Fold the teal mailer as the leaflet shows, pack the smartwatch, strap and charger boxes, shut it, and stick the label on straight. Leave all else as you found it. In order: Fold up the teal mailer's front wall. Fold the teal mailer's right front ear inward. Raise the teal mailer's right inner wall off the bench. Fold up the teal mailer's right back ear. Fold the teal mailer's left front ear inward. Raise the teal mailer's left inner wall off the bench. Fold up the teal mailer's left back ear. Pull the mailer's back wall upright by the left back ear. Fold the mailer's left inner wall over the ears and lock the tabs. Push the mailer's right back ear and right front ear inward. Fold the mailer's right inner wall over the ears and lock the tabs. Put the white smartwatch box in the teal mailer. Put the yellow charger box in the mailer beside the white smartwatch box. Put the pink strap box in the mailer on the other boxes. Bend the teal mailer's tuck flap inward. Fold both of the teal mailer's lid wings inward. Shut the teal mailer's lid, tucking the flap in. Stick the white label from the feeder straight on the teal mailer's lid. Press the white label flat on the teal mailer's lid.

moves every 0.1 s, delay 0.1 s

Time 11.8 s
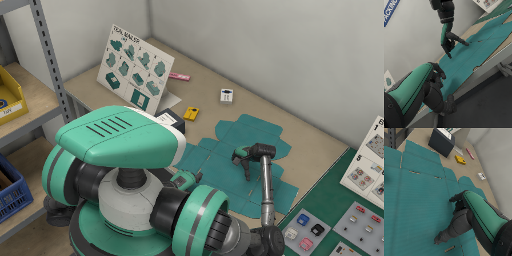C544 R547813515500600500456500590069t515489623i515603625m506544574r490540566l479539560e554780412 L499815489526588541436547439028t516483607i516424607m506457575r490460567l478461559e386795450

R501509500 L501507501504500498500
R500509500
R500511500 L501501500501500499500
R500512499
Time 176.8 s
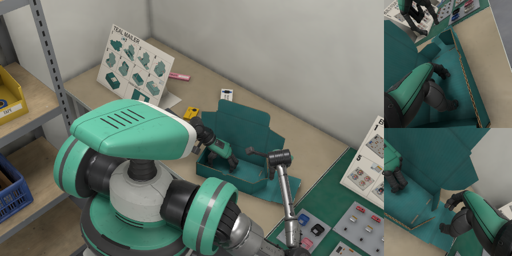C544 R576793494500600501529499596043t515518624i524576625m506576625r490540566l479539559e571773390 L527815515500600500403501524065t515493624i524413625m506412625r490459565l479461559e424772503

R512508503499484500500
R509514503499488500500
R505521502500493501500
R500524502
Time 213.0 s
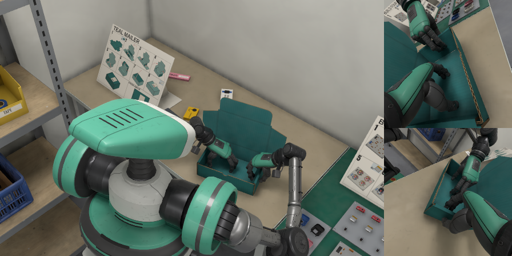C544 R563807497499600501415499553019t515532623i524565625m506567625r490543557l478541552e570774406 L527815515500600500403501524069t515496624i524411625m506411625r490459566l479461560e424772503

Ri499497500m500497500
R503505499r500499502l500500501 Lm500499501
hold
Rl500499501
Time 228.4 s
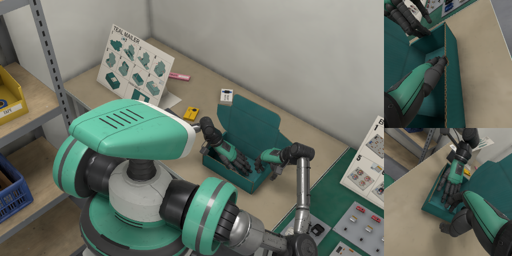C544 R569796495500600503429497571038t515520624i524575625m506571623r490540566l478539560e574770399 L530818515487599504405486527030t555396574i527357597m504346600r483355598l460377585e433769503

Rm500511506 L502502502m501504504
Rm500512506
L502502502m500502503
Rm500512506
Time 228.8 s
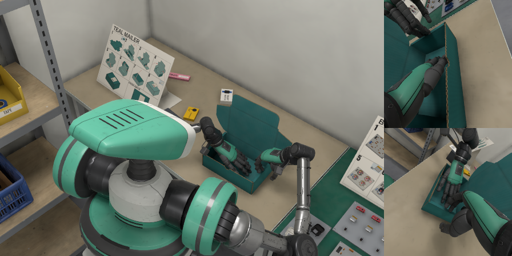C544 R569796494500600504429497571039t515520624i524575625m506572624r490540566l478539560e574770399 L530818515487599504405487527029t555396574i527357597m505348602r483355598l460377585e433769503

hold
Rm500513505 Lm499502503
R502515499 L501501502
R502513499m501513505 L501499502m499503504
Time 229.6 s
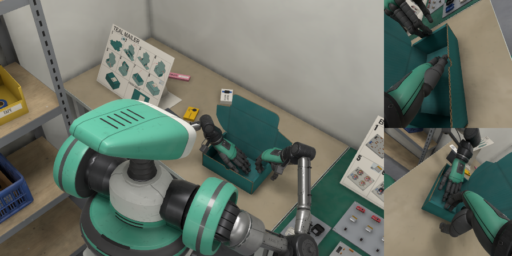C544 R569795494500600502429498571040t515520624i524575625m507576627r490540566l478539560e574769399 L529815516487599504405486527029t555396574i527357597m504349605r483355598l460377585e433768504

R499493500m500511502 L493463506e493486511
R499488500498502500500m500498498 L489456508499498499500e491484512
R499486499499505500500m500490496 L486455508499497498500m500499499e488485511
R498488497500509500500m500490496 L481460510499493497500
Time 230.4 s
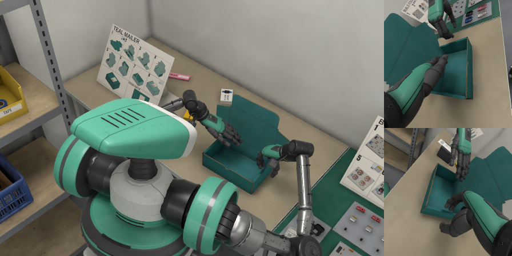C544 R568788492500600500449500586040t515519624i524575625m507575625r490540566l478539560e575767394 L516787525496600501400496507030t555396574i527357597m504347602r483355598l460377585e416762510

R496491494500519500500 L484488508499491496500
R496492494500518500500 L492494504499496498500
R496493495500518500500
R497494496500514499500
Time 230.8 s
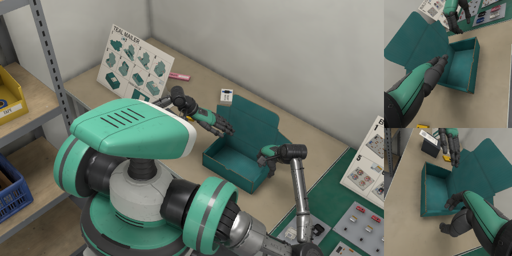C544 R566784489500600500472500596040t515519624i524575625m507575625r490540566l478539560e576766389 L511784527500600500400500499030t555396574i527357597m504347602r483355598l460377585e411762510

R498496497500510500500
R499497498500505500500
hold
R500500500
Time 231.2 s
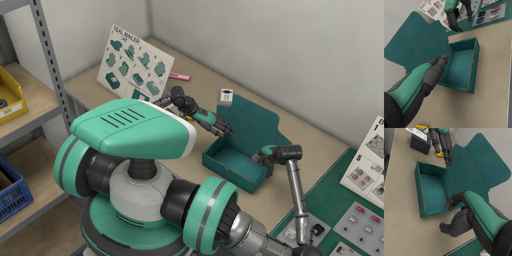C544 R566783489500600500481500598040t515519624i524575625m507575625r490540566l478539560e576766387 L511784527500600500400500499030t555396574i527357597m504347602r483355598l460377585e411762510

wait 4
L499499499
hold
hold
L499500500
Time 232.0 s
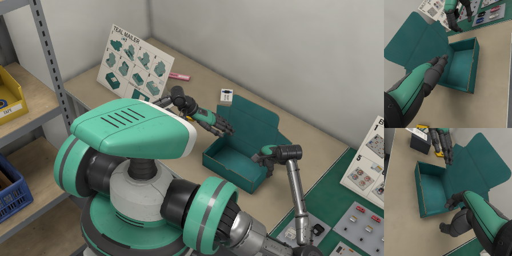C544 R566783489500600500481500598040t515519624i524575625m507575625r490540566l478539560e576766387 L511784527500600500400500499030t555396574i527357597m504347602r483355598l460377585e411762510

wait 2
Lt503501501i500502502
Lt519519512i498510510m500506506r500502502
Lt521547530i496518517m500519515r502511510l502503504
Lt499575544i495526520m500533520r503521517l506509510
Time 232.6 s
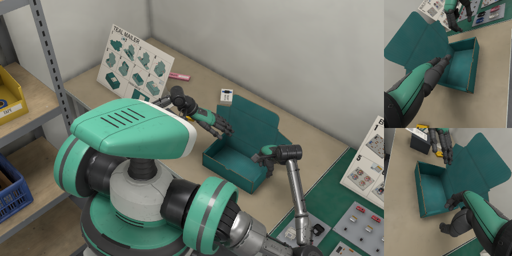C544 R566783489500600500481500598040t515519624i524575625m507575625r490540566l478539560e576766387 L511784527500600500400500499040t573415587i525366607m504355610r483359602l461377586e410762510

Lt456589539i496526516m500532515r504526517l509515514
Lt445570521i498519510m500527508l509515512
Lt459539504i499510505r502516507
Lt483518497i500504502r501510504l503504503
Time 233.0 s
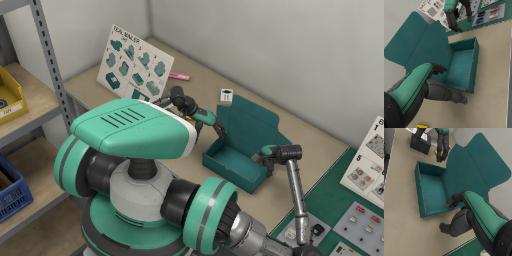C544 R566783489500600500481500598040t515519624i524575625m507575625r490540566l478539560e576766387 L511784527500600500400500499096t525505625i521393624m504392625r487386619l471394601e410762510

Lt490507498l501502501
R500499499501500500500t500494500i500505500m500505500 L498499502500499500500t494501500i500503501m500503500r500506501l501503502
R502498497503501500500t500490500i500510500m500509500 L493497508500497500500t496498500r500504500
R504497494507501501500 L486493517500494500500l500501501
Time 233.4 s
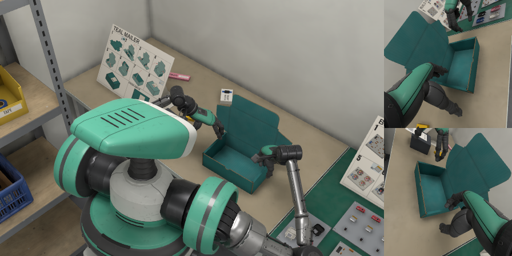C544 R566783488500600502482498598050t515514624i524580625m507580625r490540566l478539560e575766386 L510783528500600500400500497096t516510624i521398625m504396626r488396622l472397603e410762510

R507496490511502502500 L478489529500490500500
R509495487514503502500 L472487537500488500500
R510494486516504502500 L468486541500486500500
R511494486517503502500 L468485541500486500500
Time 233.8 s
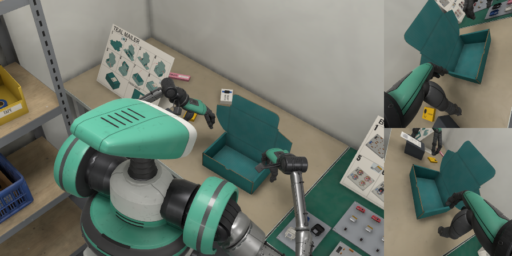C544 R569781484498598520486480597059t515510624i524584625m507584625r490540566l478539560e569769374 L500779541500600500402500482096t515509624i521399626m504396626r488396622l472398603e403759511

R512494486517503502500 L468485542500486500500
R513494486517504502500 L468485541500487500500
R512495486516504503500 L467486541500486500500
R510496487515503502500 L468485541500486500500
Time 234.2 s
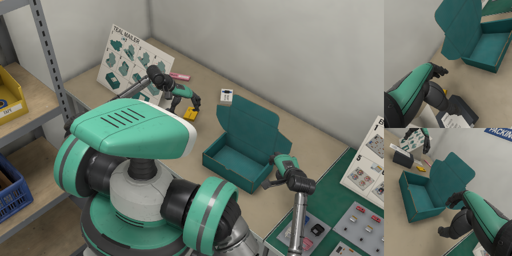C544 R574778479497590543491457590059t515510624i524584625m507584625r490540566l478539560e555777364 L487773558500600499407500463096t515509624i521399626m504396626r488396622l472398603e397755511

R508497491511502501500 L469486541501487500500
R505498495507502501500 L472487537501488500500
R503499498 L478490529500491500500
L486493519500494500500
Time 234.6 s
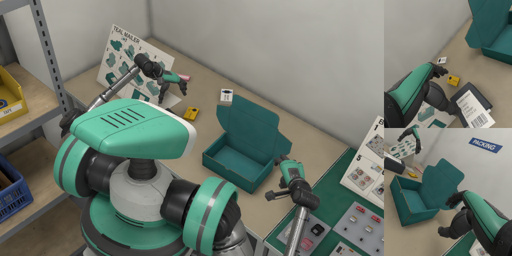C544 R577777477497585553494447585059t515510624i524584625m507584625r490540566l478539560e547781362 L476768573500600499414500448096t515509624i521399626m504396626r488396622l472398603e395751512

L493497508
L498499502
hold
hold
hold
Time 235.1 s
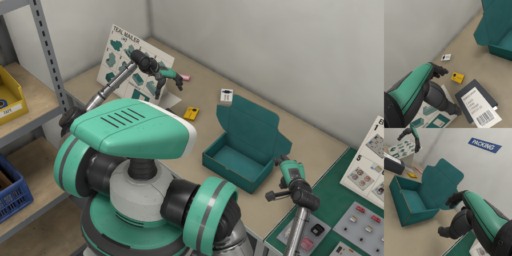C544 R577777477496585553494447585059t515510624i524584625m507584625r490540566l478539560e548781362 L474767575500600500415500447096t515509624i521399626m504396626r488396622l472398603e395751512

B503501497
B509504491
B518507483
B526509476
B533511470
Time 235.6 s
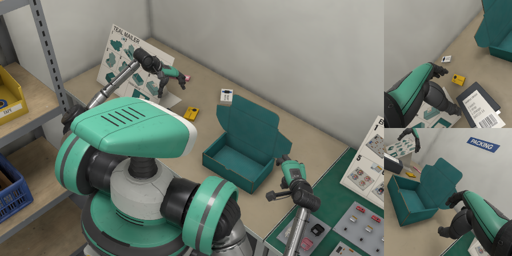C544 R579777477498585553497447585059t515510624i524584625m507584625r490540566l478539560e546781365 L480767579500600500414500449096t515509624i521398626m504396626r488396622l472398603e400751522

B537513465
B541514461
B542514459
B543515460
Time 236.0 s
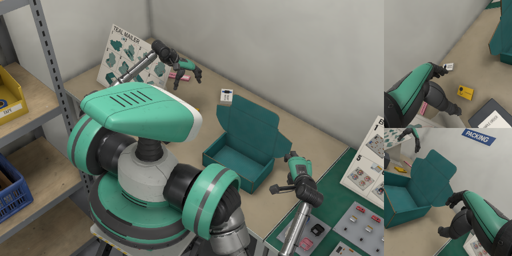C544 R587777482503585553505447585059t515510624i524584625m507584625r490540566l478539560e543781373 L498767592500600500409500458096t515509624i521398626m504396626r488396622l472398603e414751544

B541514462
B537513465
B531511470
B525509476
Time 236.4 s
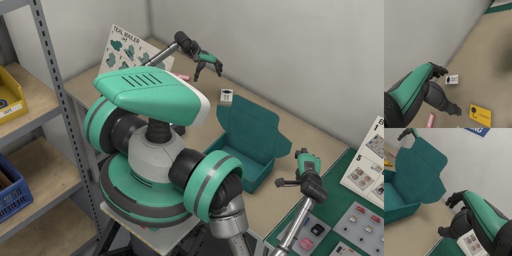C544 R596778486509585552514448584059t515510624i524584625m507584625r490540566l478539560e541781381 L519768605500600499405500468096t515509624i521398626m504396626r488396622l472398603e429751563

B517506484
B508503492
hold
hold
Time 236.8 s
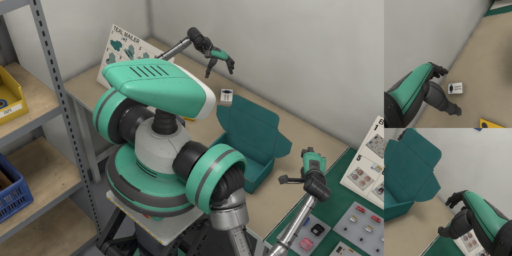C544 R600778486511585551518448583059t515510624i524584625m507584625r490540566l478539560e541781383 L528768608500600499404500471096t515509624i521398626m504396626r488396622l472398603e434751569

hold
hold
hold
hold
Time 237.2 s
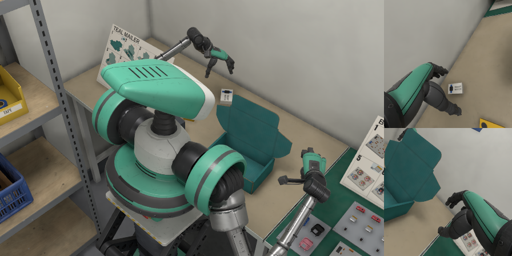C544 R600777486511585552517447583059t515510624i524584625m507584625r490540566l478539560e541781383 L527768608500600500404500471096t515509624i521398626m504396626r488396622l472398603e434751569

hold
L502506503501502500500
L505515507503505500500
L509529513504510501500
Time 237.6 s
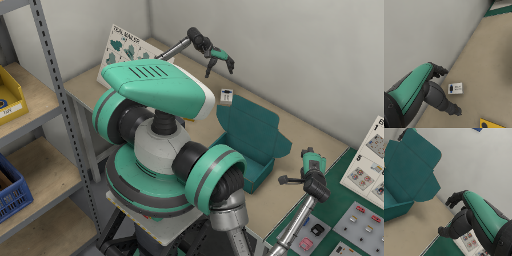C544 R600777486511585552517447583059t515510624i524584625m507584625r490540566l478539560e541781383 L528769609500600501404500473096t515509624i521398626m504396626r488396622l472398603e435751569

L512537518506513501500
L513543521507515501500
L514544521507515500500
L514544521507515500500
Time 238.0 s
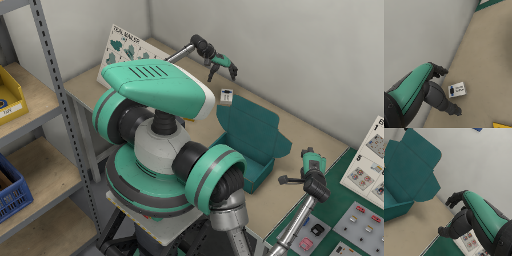C544 R600777486511585552517447583059t515510624i524584625m507584625r490540566l478539560e541781383 L532784616500600508400500491096t515509624i521398626m504396626r488396622l472398603e442754567

L513542520507514500500
L510533516506512500500
L507523512505508500500
L504511506503504500500
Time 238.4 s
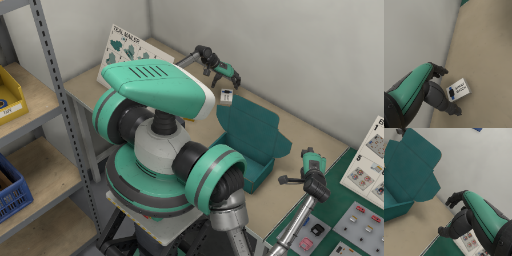C544 R600777486511585552517447583059t515510624i524584625m507584625r490540566l478539560e541781383 L537799623502599515400500509096t515509624i521398626m504396626r488396622l472398603e452755566

hold
L500499500
hold
hold
hold
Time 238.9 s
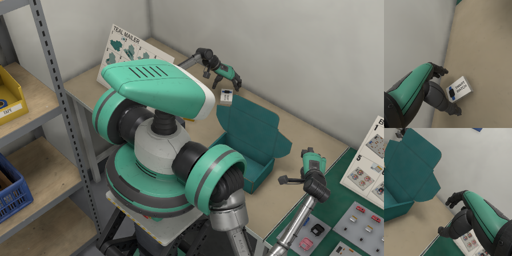C544 R600777486511585552517447583059t515510624i524584625m507584625r490540566l478539560e541781383 L538801624502599517401500511096t515509624i521398626m504396626r488396622l472398603e453755565

L501505499t500494501i501500500m500502500r500503500l500502501
L501512499t500488501i500506500m500508500r500509500l501506503
L501521499t500486501i500509500m500511500r500512500l501508504
L501525499t499488500i500509499m500511500r500512500l501508503
L501525499501501500500t499489500i500509499m500512500r500512500l500510503
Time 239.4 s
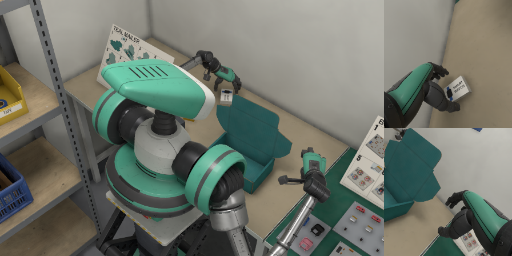C544 R600777486511585552517447583059t515510624i524584625m507584625r490540566l478539560e541781383 L538807624502599517401500511075t516497625i521407626m504406625r488407622l473405607e454757564

L500521500t500489500i500510500m500512500r500512500l500509502
L500515500t500495500i500512500m500512500r500506500l500508501
L500510500t500497500i500505500m500505500r500505500l500505500
Lt500501500i500499500m500500499r500504500l500505500
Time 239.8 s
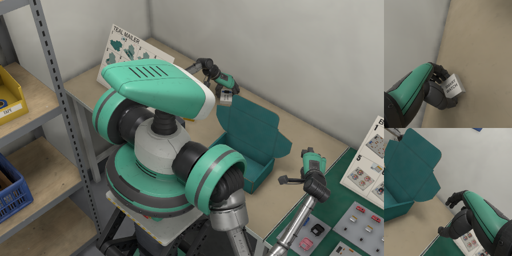C544 R600777486511585552517447583059t515510624i524584625m507584625r490540566l478539560e541781383 L539814624502598518401500512054t515487625i521419626m504419626r488419622l473417609e456758563

Lt501494499i500499500m500500499r500503500
L499501500t501488499i500505500m500502500r500501500
Lt501486498i500507499m500504499r500502500
hold
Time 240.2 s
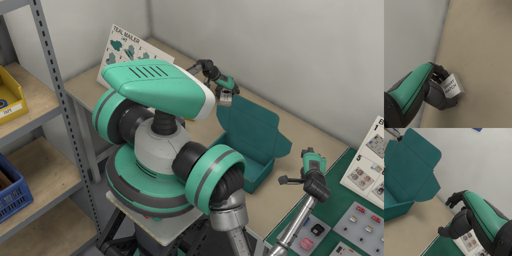C544 R600777486511585552517447583059t515510624i524584625m507584625r490540566l478539560e541781383 L538815624502598518401500512052t515485624i521418626m504418625r487420622l473420609e456759563

Lt501486498i500508499m500507499l500503500
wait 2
L499498500
L500494500
L500487500
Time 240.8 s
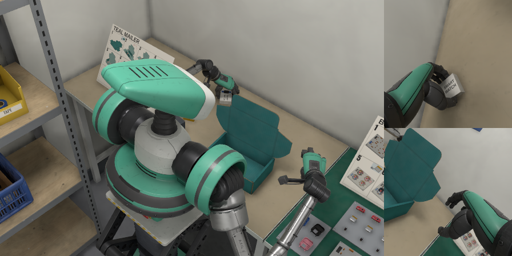C544 R600777486511585552517447583059t515510624i524584625m507584625r490540566l478539560e541781383 L538815624502598518401500512051t516485624i521419625m504419625r487420622l473423609e455759563

L500478500
L500467500
L500459499
L500454499e493485509
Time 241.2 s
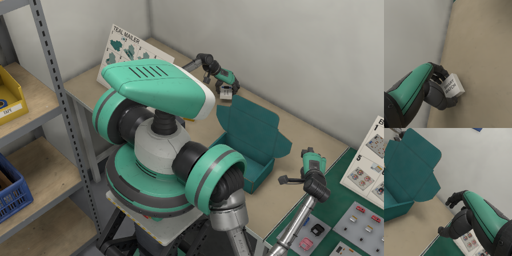C544 R600777486511585552517447583059t515510624i524584625m507584625r490540566l478539560e541781383 L538803624502598518401500512051t516485624i521419625m504419625r487421622l473423609e453756565

L499455500
L500464500499500500500t499486498r500503500
L500474500
L500486499
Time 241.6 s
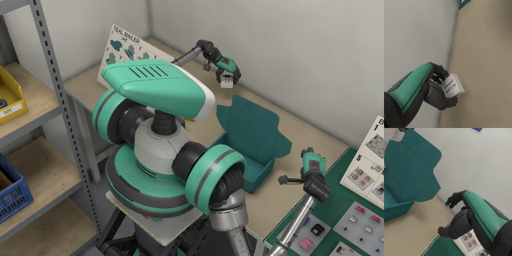C544 R600777486511585552517447583059t515510624i524584625m507584625r490540566l478539560e541781383 L538789624502598517401500512051t516485624i521419625m504419625r487422622l473423609e452751567

hold
hold
hold
B497499500
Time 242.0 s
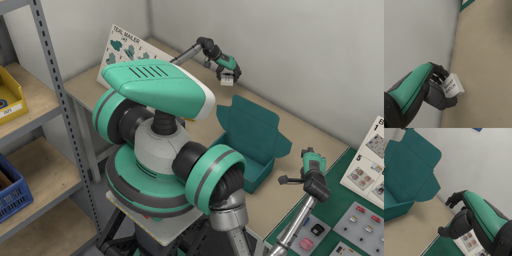C544 R600777486511585552517447583059t515510624i524584625m507584625r490540566l478539560e541781383 L538787624502599517401500512051t515485624i521419625m504419625r487422622l473423609e452750567

B486495502
B472489504
B458484507
B450480508
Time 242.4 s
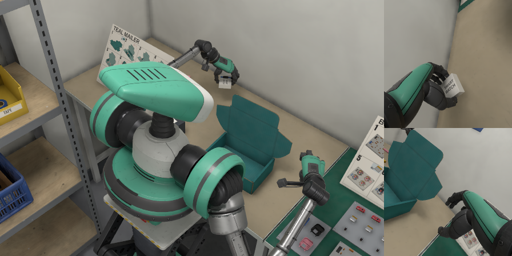C544 R596778479510585551517448584059t515510624i524584625m507584625r490540566l478539560e538781374 L533788616502599517401500511051t515485624i521419625m504419625r487422622l473423609e447750558

B446479508
B450480507
B458484506
B470488505
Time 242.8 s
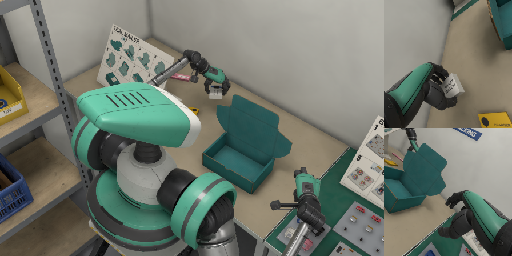C544 R587777458509585552515447583059t515510624i524584625m507584625r490540566l478539560e532781356 L521787594502598518400500509051t515485624i521419625m504419625r487423622l473423609e438750537

B484494503
hold
hold
L501502503
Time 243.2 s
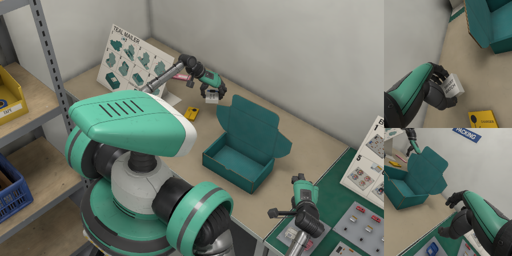C544 R586778457509585552514447584059t515510624i524584625m507584625r490540566l478539560e531781352 L520788593501599517400500508051t515485624i521419625m504419625r487423622l473423609e436750533

hold
hold
hold
Lt498486498r501502499
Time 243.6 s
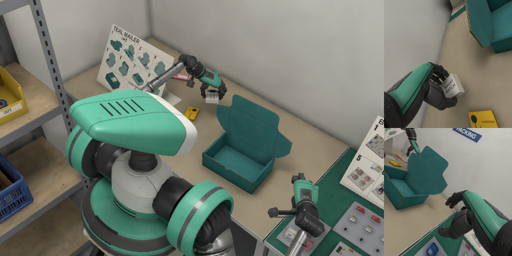C544 R586777456509585552514447584059t515510624i524584625m507584625r490540566l478539560e531781352 L520787592501598517400500509051t515485624i521419625m504419625r487423622l473423609e436750533

hold
hold
hold
L496498492499497500500
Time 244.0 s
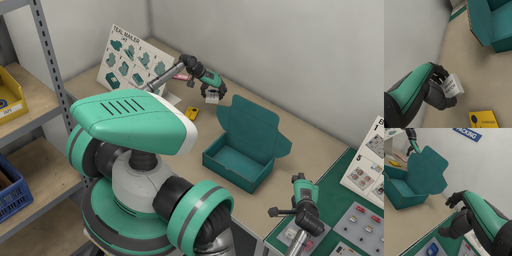C544 R586777457509585552514447584059t515510624i524584625m507584625r490540566l478539560e531781352 L520788592501599517400500509051t514485624i521419625m504419625r488423621l473423609e436750533

L491498484498494499500
L484497472497489498500
L480496463496486498500t501486498r500501500
L477495457495484498500
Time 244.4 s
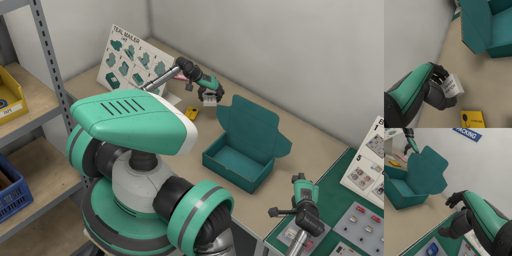C544 R586777457509585552514447584059t515510624i524584625m507584625r490540566l478539560e531781352 L514786580501599514400502492051t514485624i521419625m504419625r488423621l473423609e422756532

L476495456495483497500
L476495455494483497500
L477495456494483498500
L477495456494483498500
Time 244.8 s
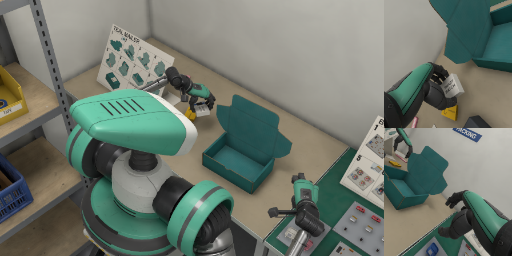C544 R586777457509585552514447584059t515510624i524584625m507584625r490540566l478539560e531781352 L505784564502600508404504472051t515485624i521419625m504419625r488423621l473423609e405759528

L479495456495484498500
L488496458496485499500
L501498462497486501500
L519500467500488502500
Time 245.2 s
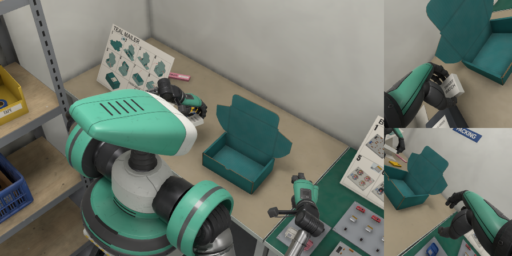C544 R586777457509585552514447584059t515510624i524584625m507584625r490540566l478539560e531781352 L500783548503600504413504452051t515485624i521419625m504419625r488423621l473423609e397759525

L532502469502489504500
L540502470503490504500
L541502471503491505500
L541502471503491505500
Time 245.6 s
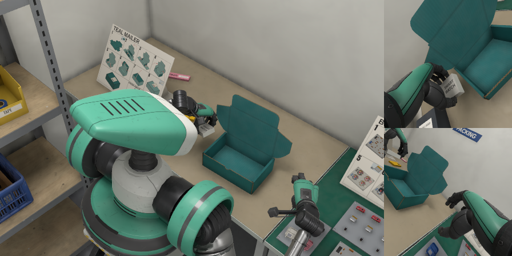C544 R586777457509585552514447584059t515510624i524584625m507584625r490540566l478539560e531781352 L514784536497600507420502440051t515485624i521419625m504419625r488423621l473423609e417766526

L540502471504491504500e559504496
L540503471504491504500e557501492
L537502473504492504500e553499489
L530501477503493503500e543498488
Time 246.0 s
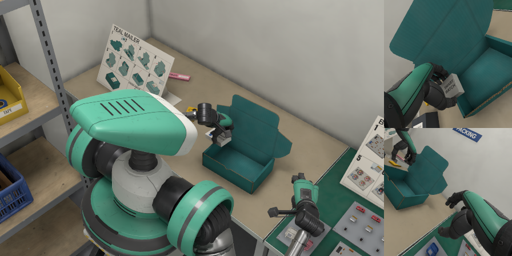C544 R586777457509585552514447584059t515510624i524584625m507584625r490540566l478539560e531781352 L531785524489599511429500429051t515485624i521419625m504419625r488423621l473423609e440767523

L521501484502495502500
L511500492
hold
hold
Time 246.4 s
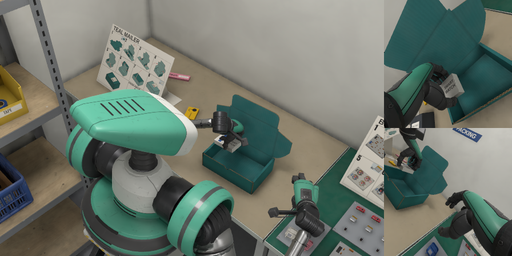C544 R586777457509585552514447584059t515510624i524584625m507584625r490540566l478539560e531781352 L535785521487598512432500427051t515485624i521419625m504419625r488423621l473423609e448766521

Lt502486498i499508500m500507498
hold
L500504500499500499500
L501512500498500498500
